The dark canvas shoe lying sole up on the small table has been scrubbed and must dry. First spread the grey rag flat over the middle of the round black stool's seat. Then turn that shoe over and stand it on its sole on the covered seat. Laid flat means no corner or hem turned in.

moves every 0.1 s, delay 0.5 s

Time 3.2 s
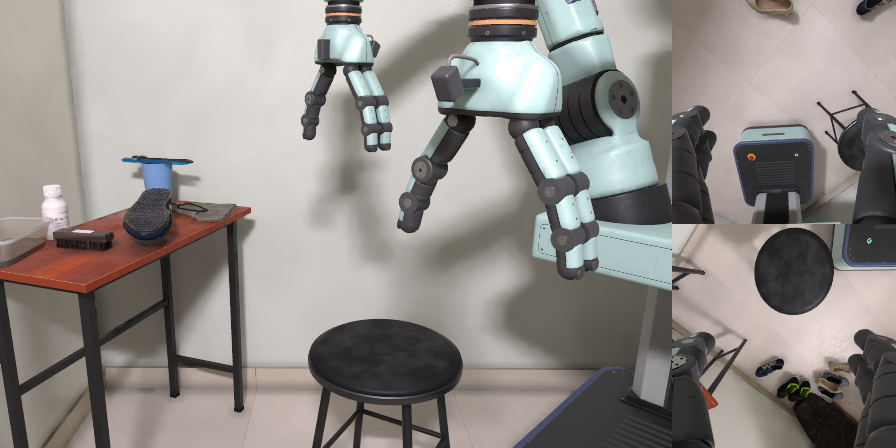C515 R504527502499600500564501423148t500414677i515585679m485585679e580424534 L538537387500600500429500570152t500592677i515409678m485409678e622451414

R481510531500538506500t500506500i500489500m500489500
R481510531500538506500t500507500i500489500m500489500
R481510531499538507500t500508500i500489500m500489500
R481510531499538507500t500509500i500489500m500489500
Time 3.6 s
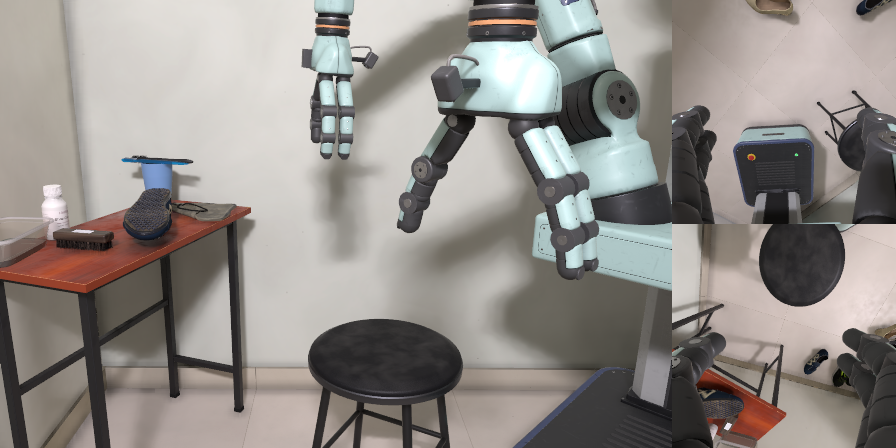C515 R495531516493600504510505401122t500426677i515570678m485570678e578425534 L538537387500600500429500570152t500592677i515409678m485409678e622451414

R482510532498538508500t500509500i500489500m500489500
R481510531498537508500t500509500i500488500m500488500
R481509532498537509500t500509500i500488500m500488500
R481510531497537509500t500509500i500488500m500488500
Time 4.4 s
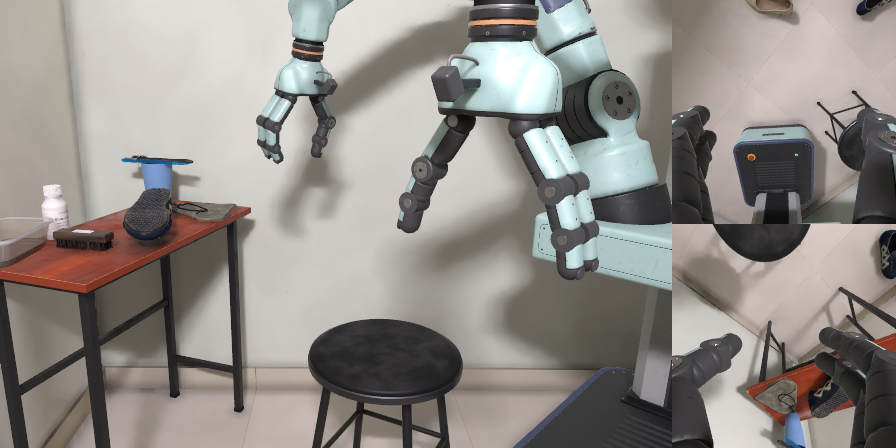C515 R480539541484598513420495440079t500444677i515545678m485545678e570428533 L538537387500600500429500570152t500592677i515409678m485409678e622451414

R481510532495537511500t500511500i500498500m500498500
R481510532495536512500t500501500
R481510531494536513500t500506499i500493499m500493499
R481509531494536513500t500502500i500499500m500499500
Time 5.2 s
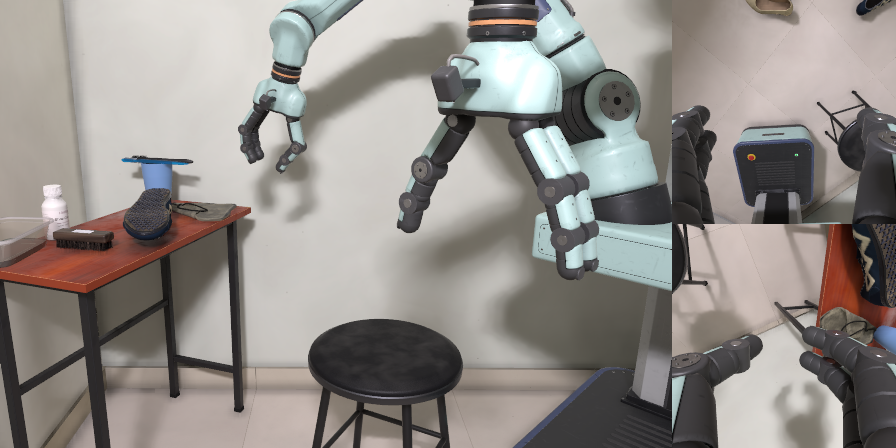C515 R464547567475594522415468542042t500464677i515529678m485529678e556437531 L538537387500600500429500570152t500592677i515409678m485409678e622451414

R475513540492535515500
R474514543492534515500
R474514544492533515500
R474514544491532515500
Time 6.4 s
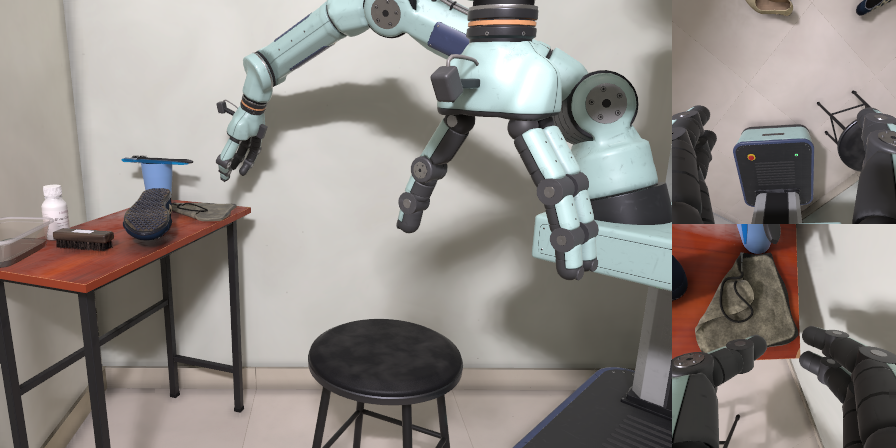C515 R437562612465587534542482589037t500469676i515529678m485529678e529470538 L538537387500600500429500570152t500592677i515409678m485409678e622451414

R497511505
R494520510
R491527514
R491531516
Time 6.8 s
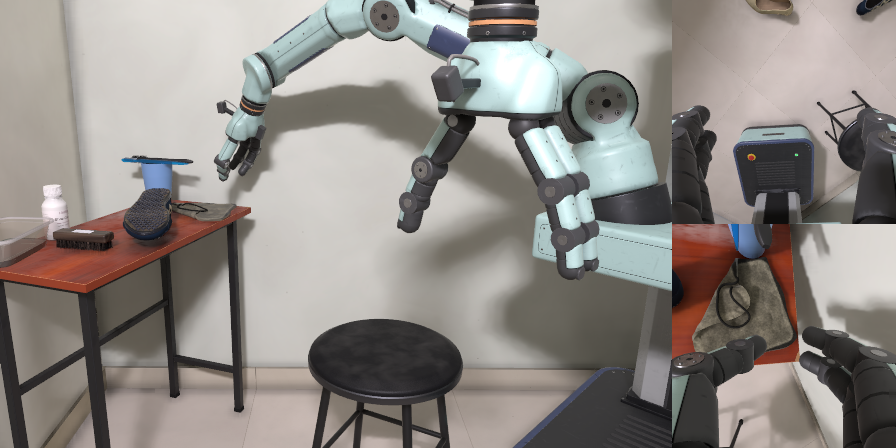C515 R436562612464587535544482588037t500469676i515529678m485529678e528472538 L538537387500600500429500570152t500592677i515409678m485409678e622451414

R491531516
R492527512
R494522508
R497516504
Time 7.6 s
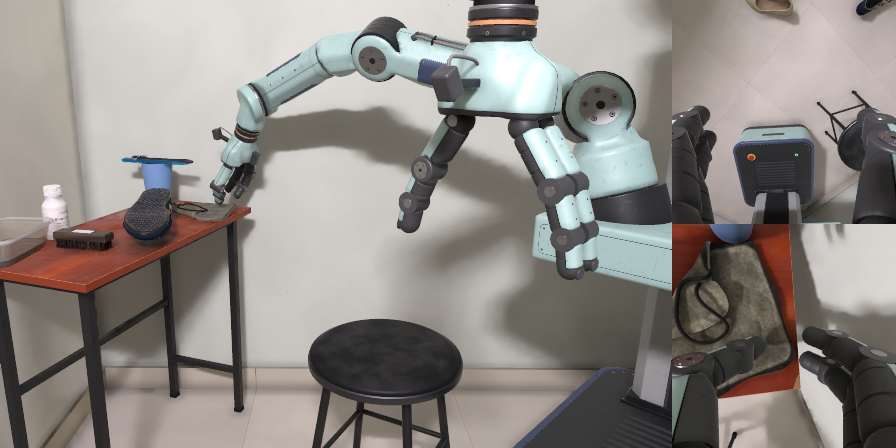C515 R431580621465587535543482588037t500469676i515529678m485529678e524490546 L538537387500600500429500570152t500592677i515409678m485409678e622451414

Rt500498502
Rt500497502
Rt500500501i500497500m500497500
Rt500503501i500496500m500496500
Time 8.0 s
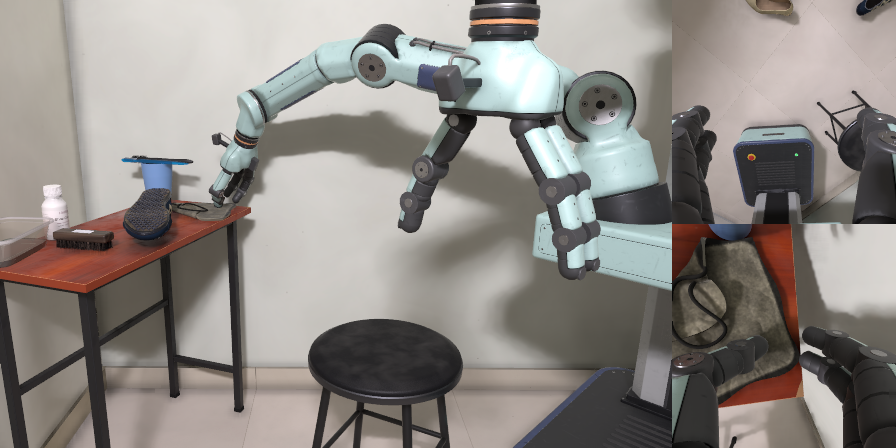C515 R430582621464586535543483588034t500472675i515529678m485529678e523494547 L538537387500600500429500570152t500592677i515409678m485409678e622451414

Ri500496500m500496500
Rt500503500i500496500m500496500
Rt500504500i500496500m500496500
Ri500496500m500496500
Rt500503501i500496500m500496500
Rt500502501i500496500m500496500
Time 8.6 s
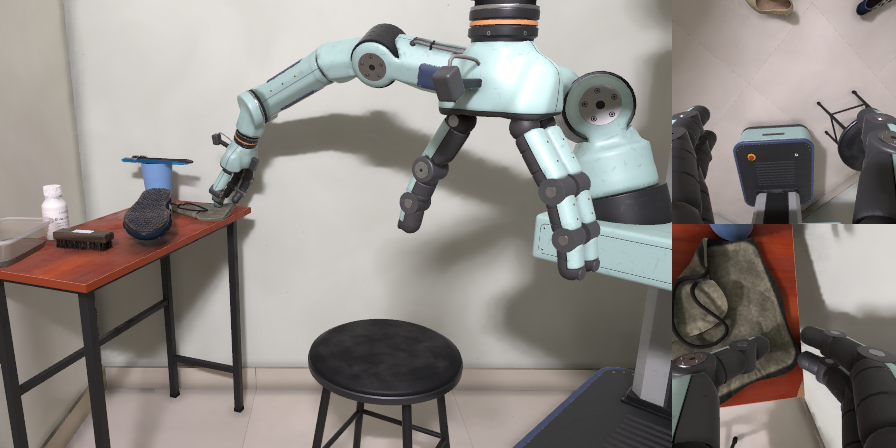C515 R430582621463586534543483589030t500474676i515526678m485526678e523494548 L538537387500600500429500570152t500592677i515409678m485409678e622451414

Rt500502501i500496500m500496500
Rt500503501i500496500m500496500
Rt500503501i500496500m500496500
Rt500504500i500496500m500496500
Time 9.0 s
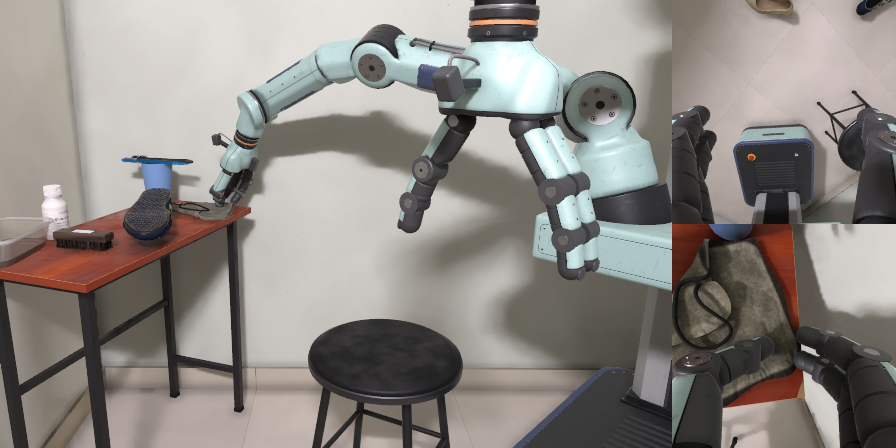C515 R430582621463586535543483588020t500479676i515521678m485521678e523494548 L538537387500600500429500570152t500592677i515409678m485409678e622451414

Rt500504500i500496500m500495500
R501506499t500504500i500496500
Rt500504500i500496500m500496500
Rt500504500i500496500m500495500
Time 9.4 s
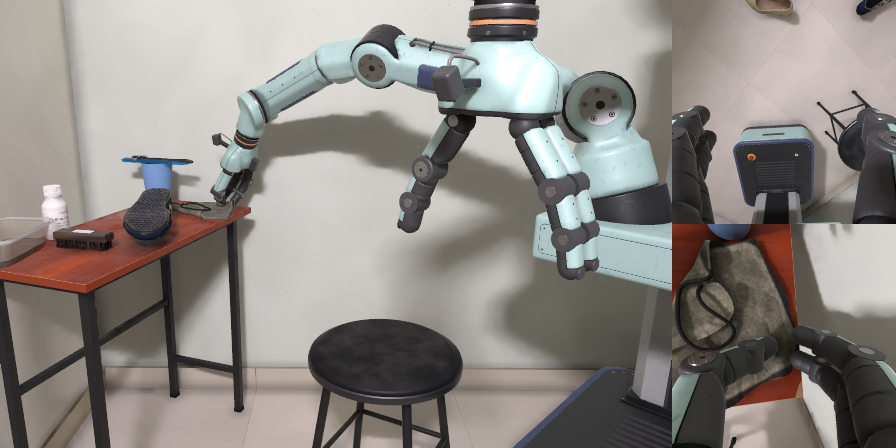C515 R430582622464586535543482588013t500482676i515517678m485518678e523494548 L538537387500600500429500570152t500592677i515409678m485409678e621451414

Rt500504500i500496500
Rt500504500i500495500m500495500
Rt500504500i500495500m500494500
Rt500504500i500495500
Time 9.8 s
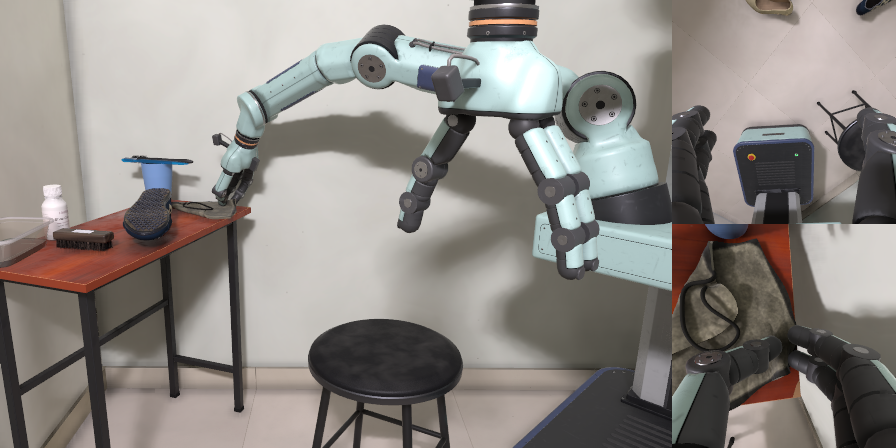C515 R430582622464586536543481588004t500487676i515512678m485515678e523494548 L538537387500600500429500570152t500592677i515409678m485409678e621451414

Rt500505500i500495500m500493499
Rm500492499
hold
hold
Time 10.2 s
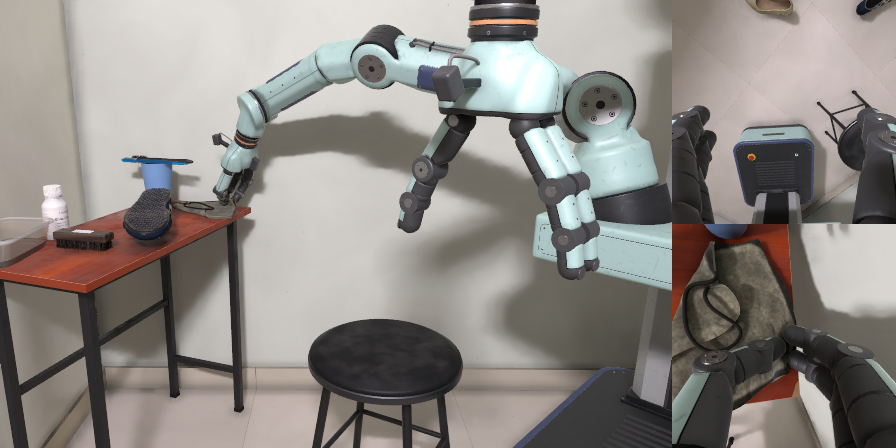C515 R430582622464586536543481588000t500491677i515507678m485514679e523494547 L538537387500600500429500570152t500592677i515409678m485409678e621451414

Rm500491498
hold
Rm500490498
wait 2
Rt500508496i500494497m500492496
Rt500516492i500488494m500485493
Rt500524487i500482491m500479490
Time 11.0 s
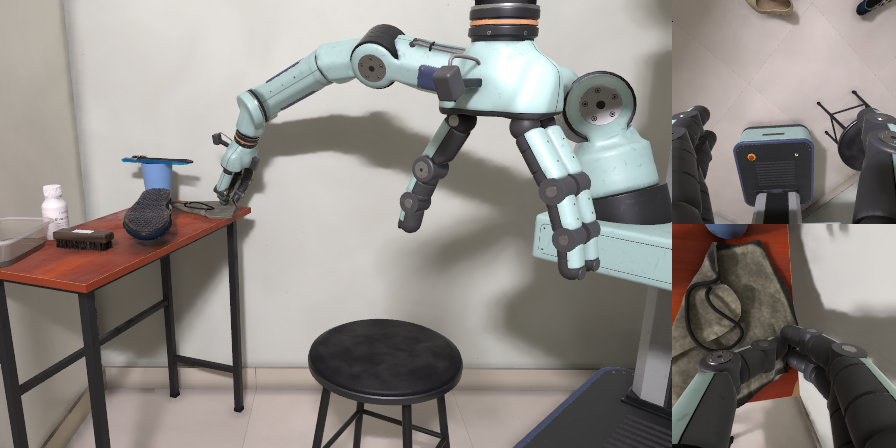C515 R430582622465586536543481588000t500492678i515505679m485514680e523494547 L539537387500600500429500570152t500592677i515409678m485409678e622451414

Rt500525486i500480490m500476490
hold
R499504497t500523487
R499498497
R499488497m500477490
R500475498i500482491
R503464499t500518490i500486493m500481492
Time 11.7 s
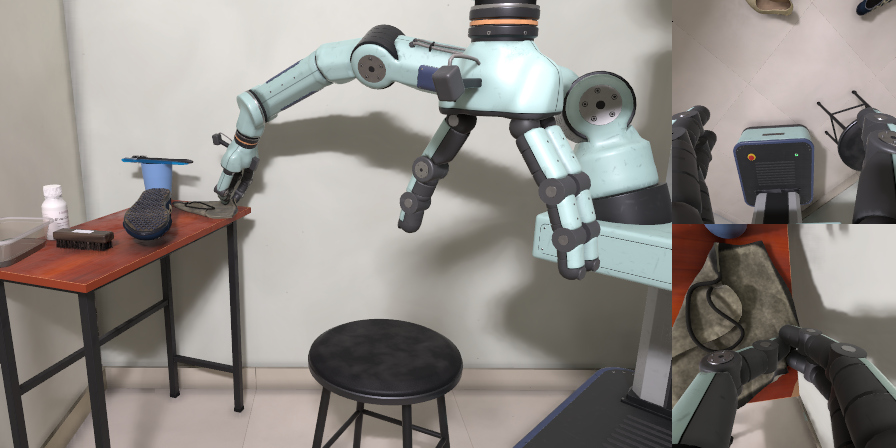C515 R430582622465586536543481588000t500495677i515503678m485514679e523494547 L538537387500600500429500570152t500592677i515409678m485409678e622451414

R506460499t500513494i500490496m500486495
R511457497t500511495i500491496m500487495 L500500500
R516454494
R520451492t500513494i500490495m500486495
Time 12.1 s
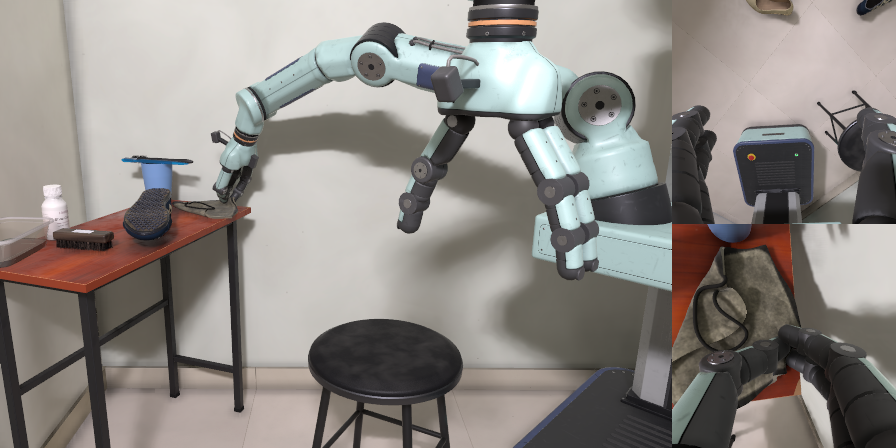C515 R430579621465587535543482588000t500495677i515503678m485513679e523493547 L538537387500600500429500570152t500592677i515409678m485409678e622451414

R521451491t500515492i500488494m500484493
R522457487500501499500t500517491i500486493m500483493
R522467480500502499500t500520490i500485493m500481492
R521481471500504499500t500522488i500483491m500479491e519466478
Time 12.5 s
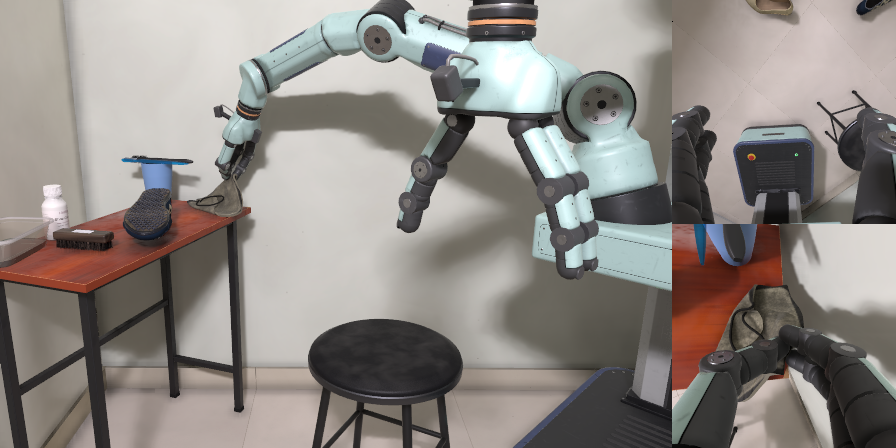C515 R434560620464586535543482588000t500495677i515504679m485513679e528476544 L538537387500600500429500570152t500592677i515409678m485409678e621451414

R521496462499506500500t500524487i500482491m500478490
R520507455499507500500
R518514452500508499500
R517517451500508499500
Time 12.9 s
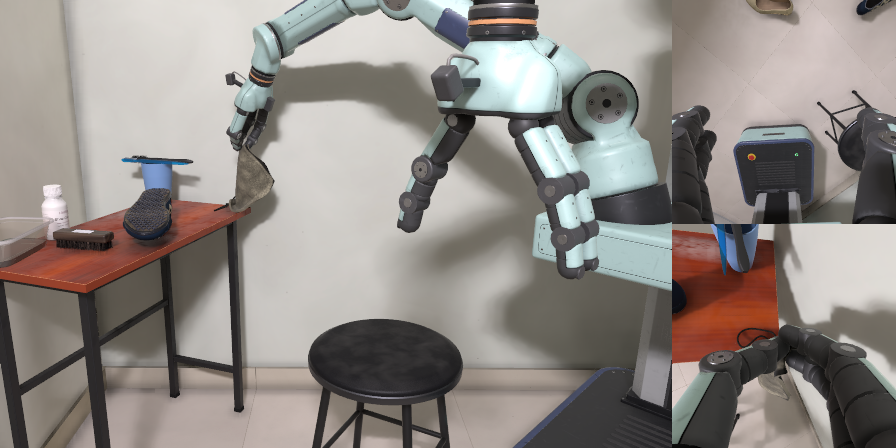C515 R442544616464586536544482588000t500495677i515503678m485513679e534463539 L538537387500600500429500570152t500592677i515409678m485409678e621451414

R517519451500508499500
R519518451500508499500t500523487
R519519448500509499500t500522487i500483491m500479490
R520520445500509499500t500520489i500485492m500480491
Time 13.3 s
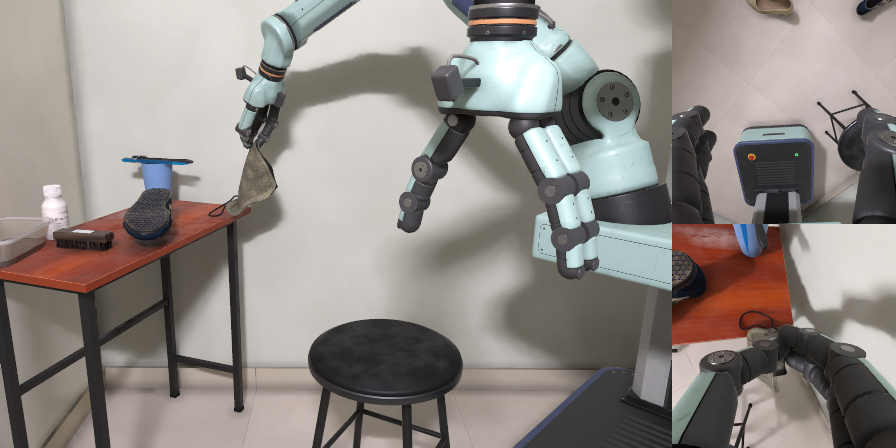C515 R451542600467586538551483584000t500495677i515503678m485513679e541450529 L538537387500600500429500570152t500592677i515409678m485409678e621451414

R523521444500509499500t500522487i500483491m500479490
R526522446500509499500t500519490i500485493m500481492
R529522449500509499500t500517491i500487494m500482493
R532523450500509500500t500520489i500485492m500480491
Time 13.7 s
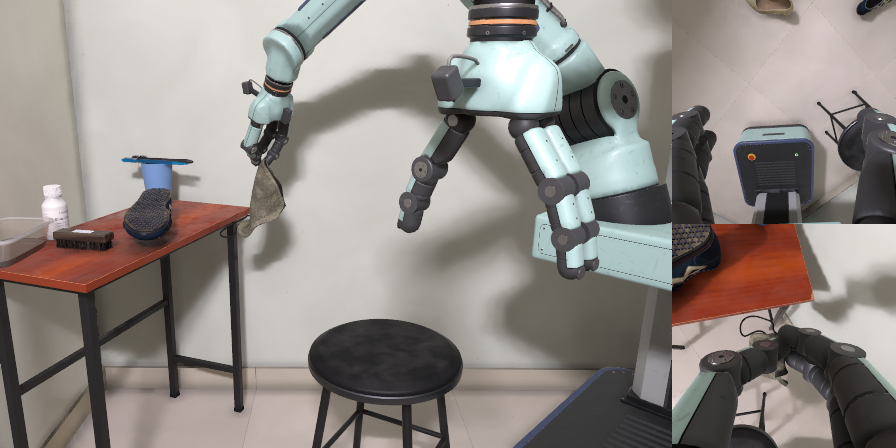C515 R458550580471587541560483578000t500495677i515503678m485513679e543446512 L538537387500600500429500570152t500592677i515409678m485409678e622451414

R535523452500509500500i500484492
R537523453500509499500t500515492i500488494m500484493e517511454
R537523454500510499500t500512495i500491496m500487495e518512456
R537523454500510499500e520514457
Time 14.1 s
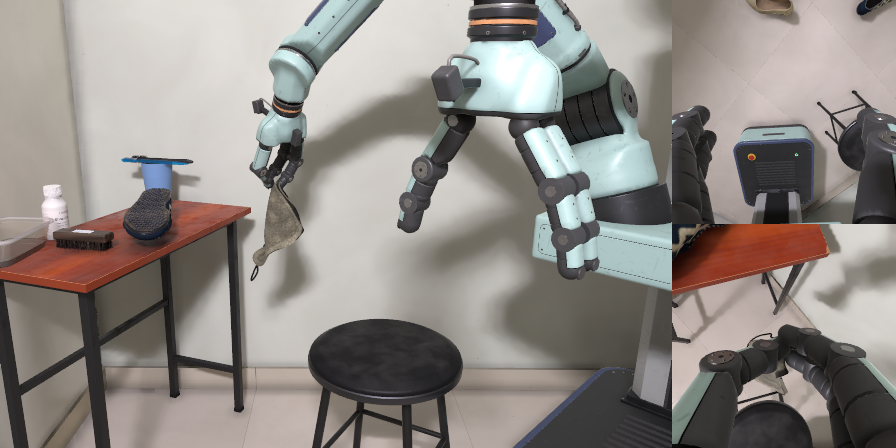C515 R470560554478587545571483569000t500495677i515503678m485513680e547448485 L538537387500600500429500570152t500592677i515409678m485409678e622451414

R536522455500509499500e521515459
R534521457500508499500t500514493i500489495m500485494e522515462
R527517466500506499500t500517491i500487493m500483492e518512471
R519512477500505500500t500514493i500489495m500485494e513509482
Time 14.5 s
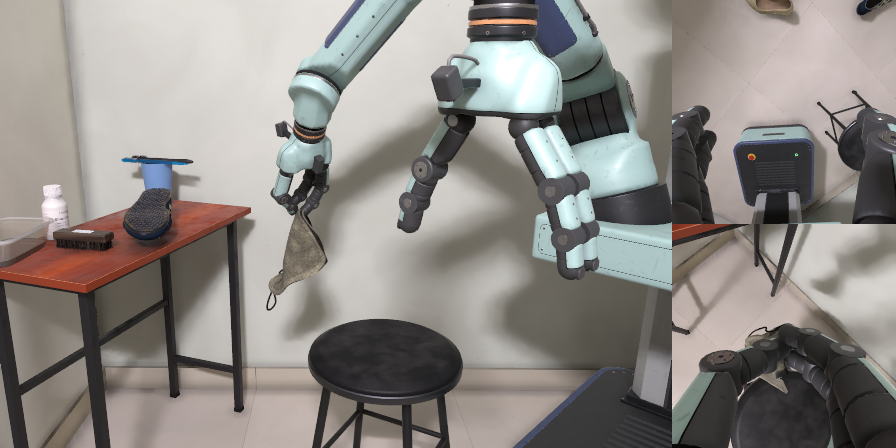C515 R483568537483587547578483560000t500495677i515503678m485513680e552451470 L538537387500600500429500570152t500592677i515409678m485409678e621451414

R510507488t500512494i500491495m500486494e506504492
Ri500491496m500487495e502501498
hold
R500499500499500499500
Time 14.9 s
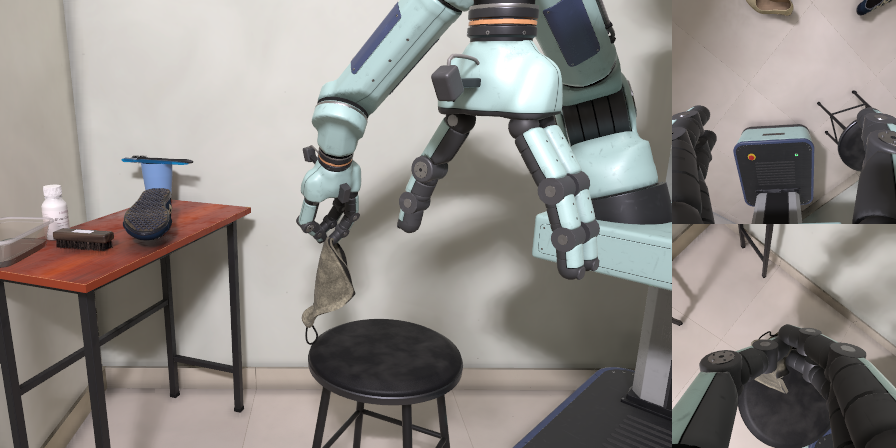C515 R498577519489586549585482550000t500495677i515503679m485513680e561457452 L538537387500600500429500570152t500592677i515409678m485409678e621451414

R500499500
hold
hold
hold
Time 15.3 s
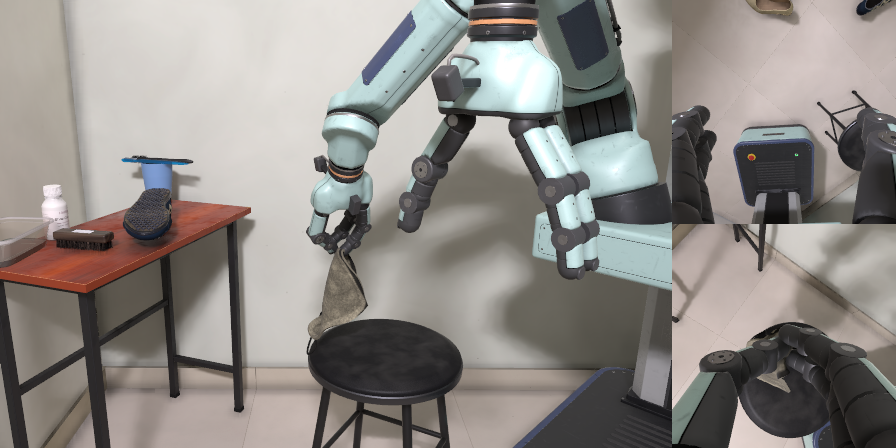C515 R501580515490586550586482547000t500495677i515503678m485513680e565460447 L538537387500600500429500570152t500592677i515409678m485409678e621451414

hold
hold
hold
hold
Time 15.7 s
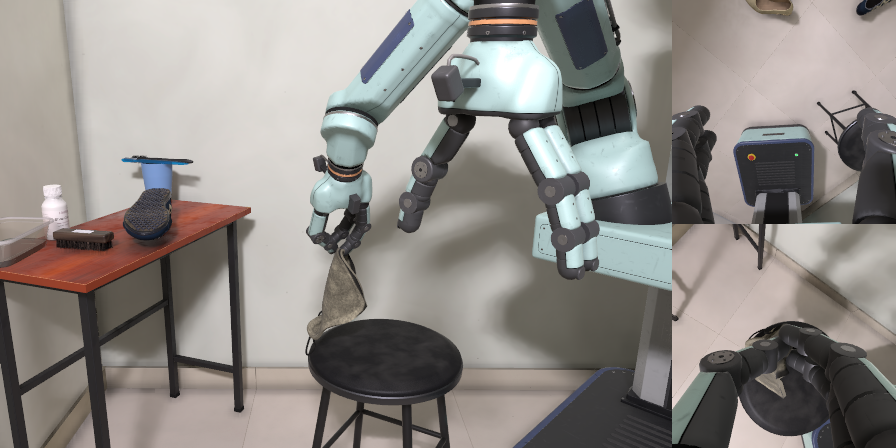C515 R501580515491587549586482547000t500495677i515504679m485513680e564459448 L538537387500600500429500570152t500592677i515409678m485409678e622451414

hold
hold
hold
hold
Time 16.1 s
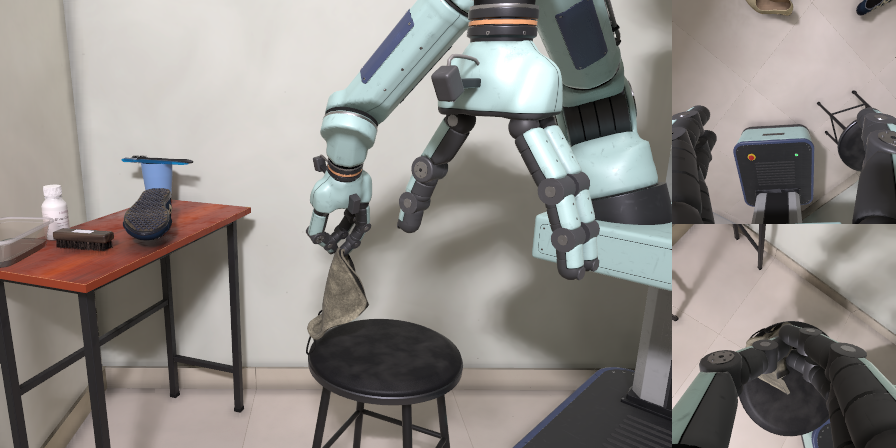C515 R501580515491587549586482548000t500495677i515504679m485513680e564459448 L538537387500600500429500570152t500592677i515409678m485409678e622451414

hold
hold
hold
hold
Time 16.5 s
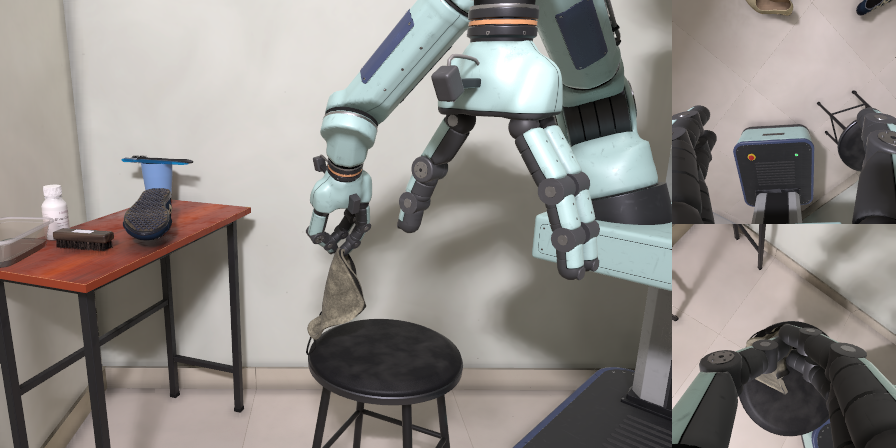C515 R501580515491587549586482548000t500495677i515504679m485513680e564459448 L538537387500600500429500570152t500592677i515409678m485409678e622451414

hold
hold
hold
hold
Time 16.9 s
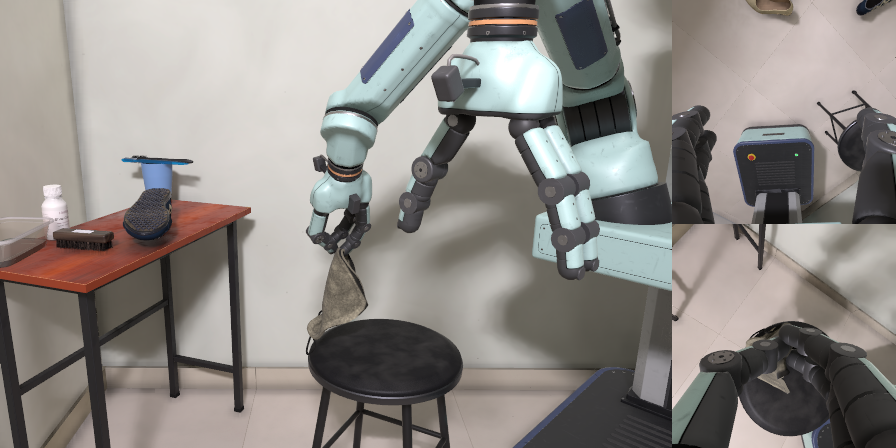C515 R501580515491587549586482548000t500495677i515504679m485513680e564459448 L538537387500600500429500570152t500592677i515409678m485409678e622451414

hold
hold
R500506500
R501514500
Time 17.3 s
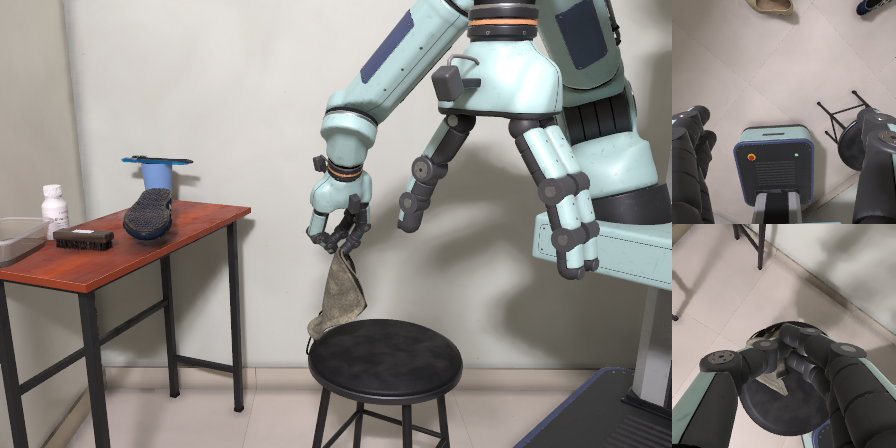C515 R501580515491587549586482548000t500495677i515504679m485513680e564459448 L538537387500600500429500570152t500592677i515409678m485409678e622451414

R503523500
R506528500
R511528500
R518525499
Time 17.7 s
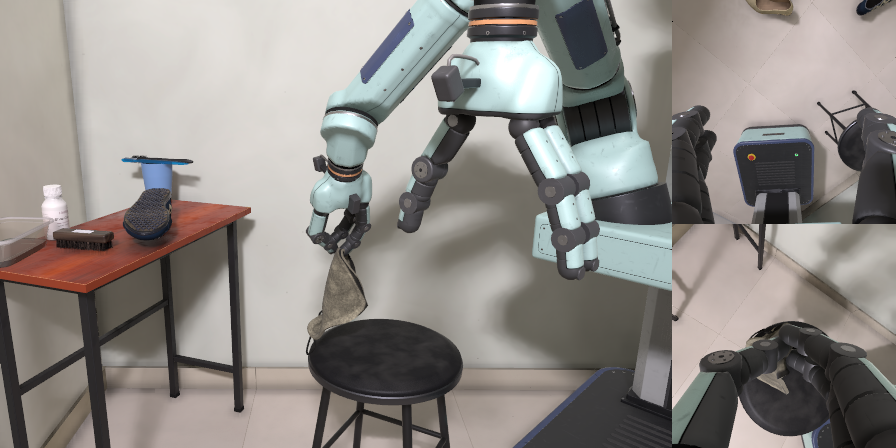C515 R501580515491587549586482548000t500495677i515504679m485513680e564459448 L538537387500600500429500570152t500592677i515409678m485409678e622451414

R524522498t500514493i500489495m500485494
R527520498t500511495i500491496m500487495
R528518498
R529518498500500500500
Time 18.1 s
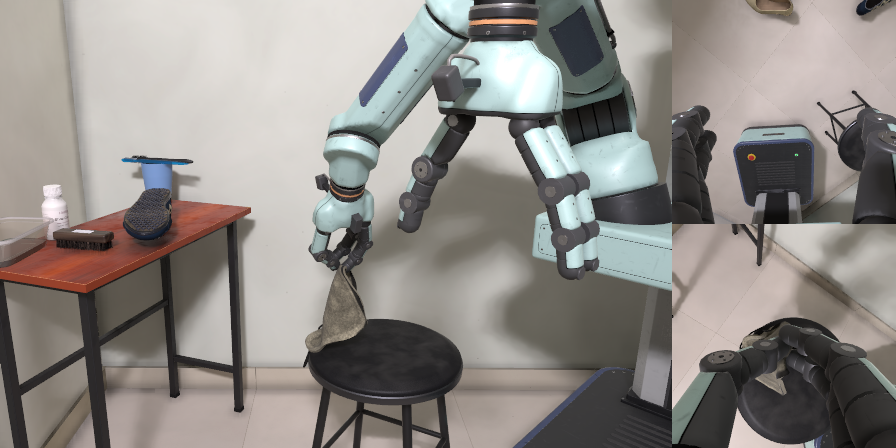C515 R503590515491587549586482548000t500495677i515504679m485513680e561464447 L538537387500600500429500570152t500592677i515409678m485409678e622451414

R529518498
R529518498
R528516498
R528514498
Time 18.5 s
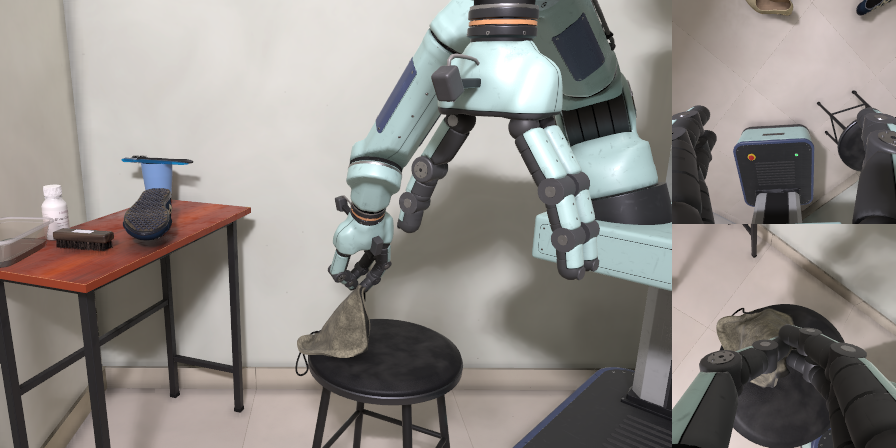C515 R514600514491587549586482547000t500495677i515504678m485513680e561469444 L538537387500600500429500570152t500592677i515409678m485409678e622451414

R528513498
R528512498
R528512498
R528512499
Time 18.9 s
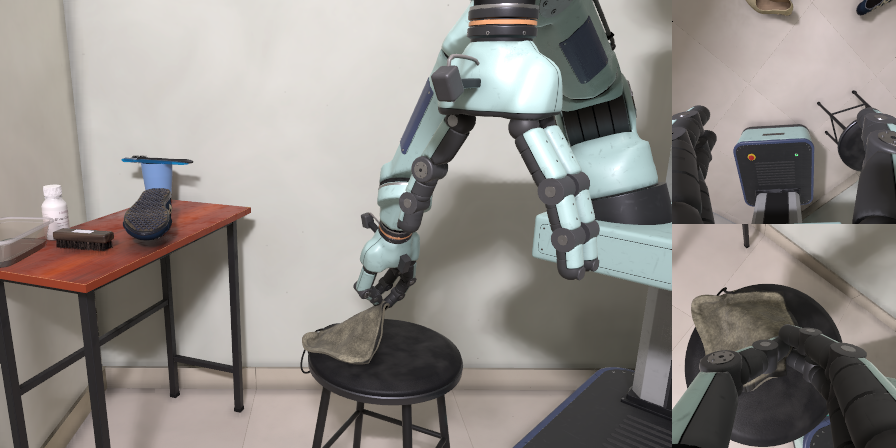C515 R526607513491587549586482548000t500495677i515504678m485513680e561472441 L538537387500600500429500570152t500592677i515409678m485409678e622451414

R527512499
R525512498
R519512498e492507502
R512511499
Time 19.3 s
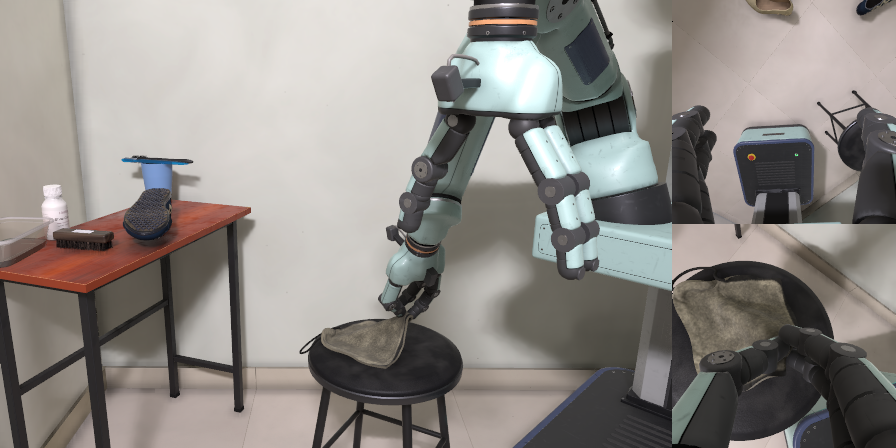C515 R536612512491587549586482548000t500495677i515504678m485513680e561473440 L538537387500600500429500570152t500592677i515409678m485409678e622451414

R502511500
R495511501
R492510501
R491509500
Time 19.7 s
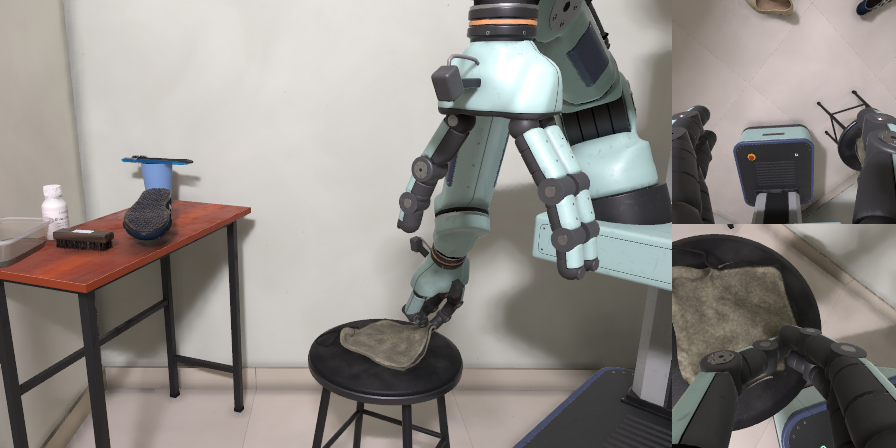C515 R547617512491587549586482548000t500495677i515504678m485513680e561476439 L538537387500600500429500570152t500592677i515409678m485409678e622451414

R492507500
R493506500
R495504500
hold
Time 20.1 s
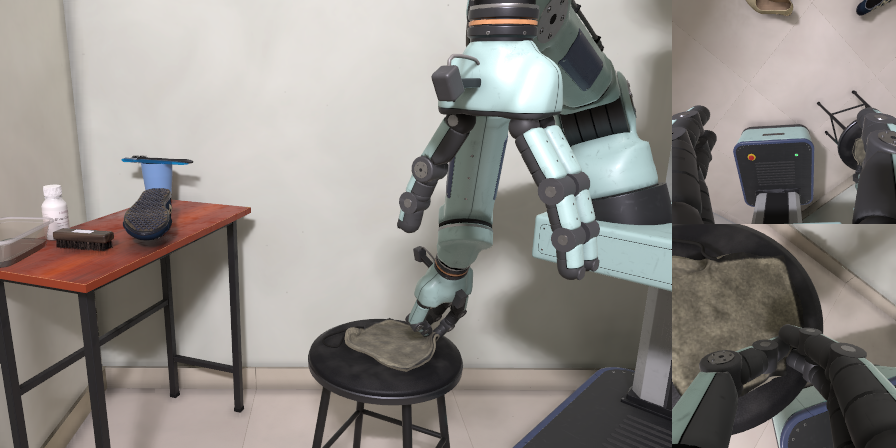C515 R548621512491587549586482547000t500495677i515504678m485513680e557480440 L538537387500600500429500570152t500592677i515409678m485409678e622451414

Rt500514493i500489495m500485494
Rt500516492i500487494m500483493
Rt500518490i500486493m500481492
R500502500t500513492i500490494m500485493
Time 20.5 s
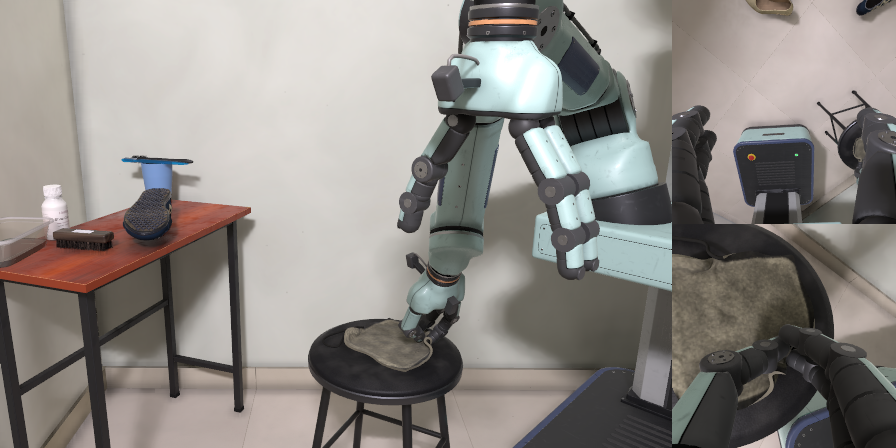C515 R545624512491587549586482547000t500495677i515504679m485513680e555483440 L538537387500600500429500570152t500592677i515409678m485409678e622451414

R502502500t500493498i500509499m500502497
R504501500t500477500i500529501m500521499
R506501499t500470501i500537501m500519499
R508500499t500472501i500529500m500525500
R508500499t500471500i500515499m500514500
R507502499t500475500
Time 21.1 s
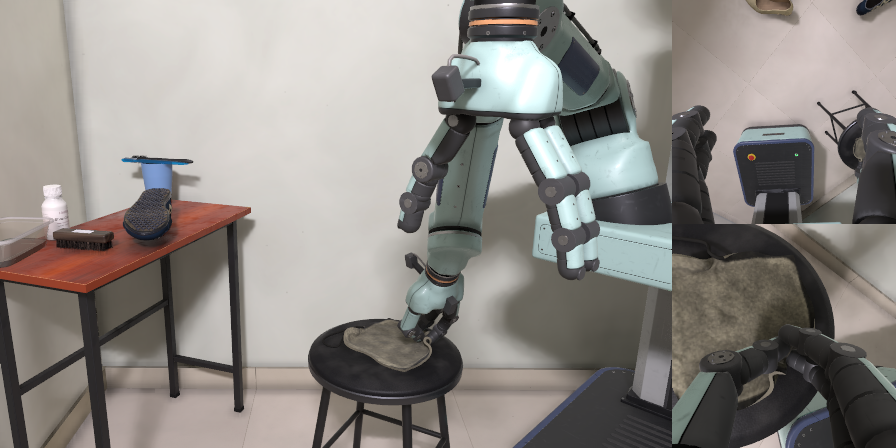C515 R545624512491587549586481547000t500495676i515503678m485513679e555484440 L538537387500600500429500570152t500592677i515409678m485409678e622451414

R507502499t500479500
R505500499i500501500
R503495500
R500485500t500495501
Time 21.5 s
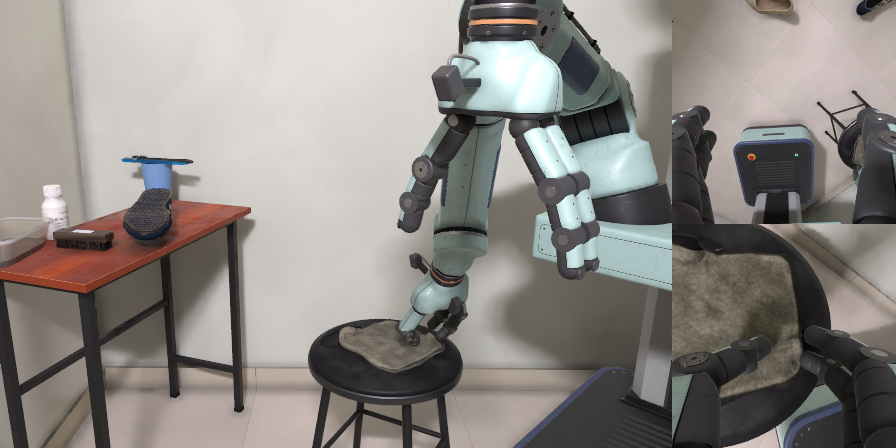C515 R547624512491587549586482547039t500472675i515535679m485532678e555483440 L538537387500600500429500570152t500592677i515409678m485409678e622451414

R496474500t500500501
R488467500t500509501
R478466501t500511501
R470468502t500510501
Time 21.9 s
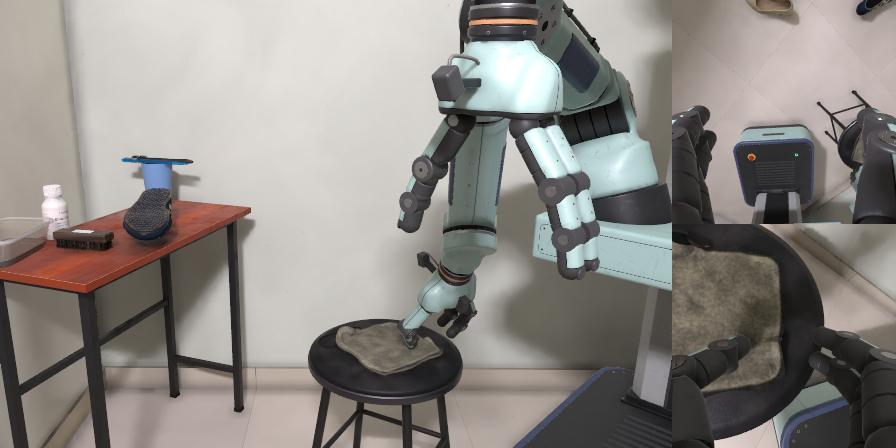C515 R550623512490587549586483547069t500449675i515540678m485540678e555482441 L538537387500600500429500570152t500592677i515409678m485409678e622451414

R467470502
R471475502
R479483501t500501500
R489491501
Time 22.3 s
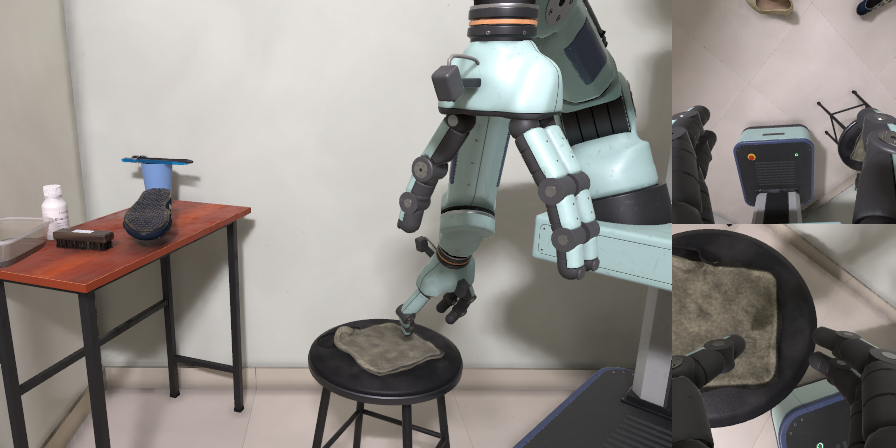C515 R547614512491587549586482548070t500448676i515540678m485540678e561473441 L538537387500600500429500570152t500592677i515409678m485409678e622451414

R496497501
hold
R500500500
hold
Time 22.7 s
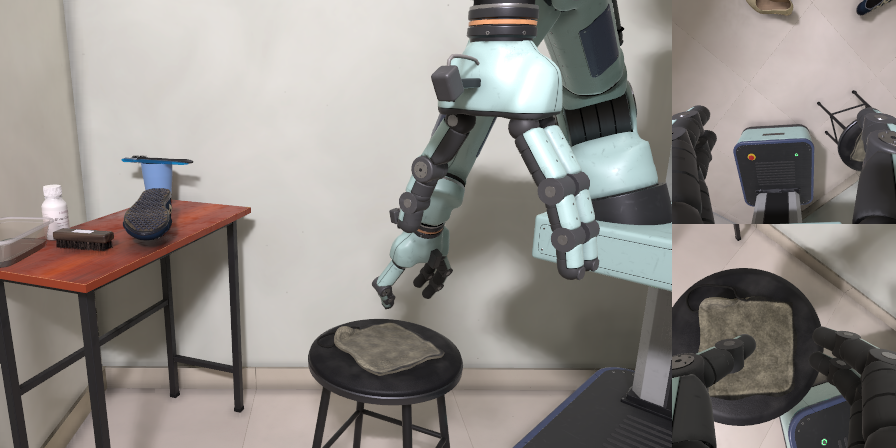C515 R534601512491587549586482547060t500458677i515540678m485540678e569466440 L538537387500600500429500570152t500592677i515409678m485409678e622451414

R500501500500501501500t500502500i500499500m500498500
R496504500496509504500t500506500i500495500m500495500
R492507501492518507500t500509500i500492500m500491500e476490523
R489510501489525510500t500506500i500489500m500490500e467487534
R487511500488529512500t500506500i500495500m500495500e465486540
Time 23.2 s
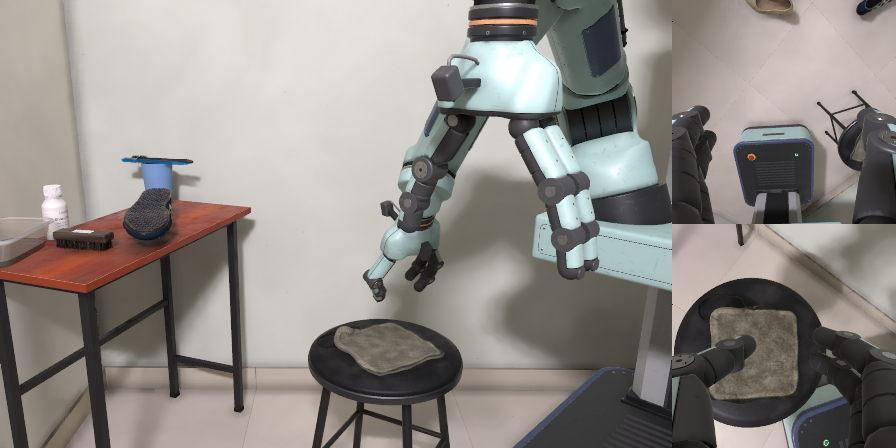C515 R532600513491587549586482547060t500458677i515540678m485540678e570466439 L538537387500600500429500570152t500592677i515409678m485409678e622451414

R487512500487531512500t500505500i500495500m500496500
R486512501487532510500t500506498m500497499
R486512501487532509500t500502500i500499500m500499500
R487512500487533508500i500499500m500499500e472495547
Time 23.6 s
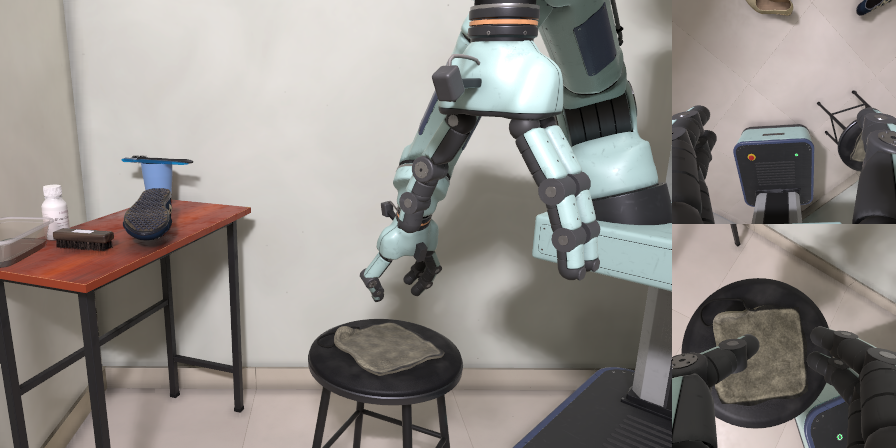C515 R530602513493589544594491533048t500464677i515535678m485534678e562463447 L538537387500600500429500570152t500592677i515409678m485409678e622451414

R487512501488533507500e475498545
R486512500488533506500e478501539
R486512500488532504500e481507528
R488513500488531503500e483511519
